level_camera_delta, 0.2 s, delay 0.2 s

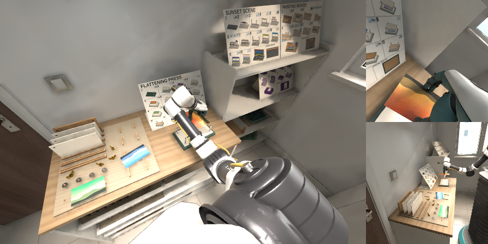R 76 547 566, -1 100 4, 82 -1 57, 61, tips 15 10 124, 24 85 125, 7 88 126, -10 42 57, -22 42 52. Base. Head -40 46. Camera 707, 0 72 69, 100 0 0

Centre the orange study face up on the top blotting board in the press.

R500548488496508499485t500506500i500500500m500496500r500500500l501499501
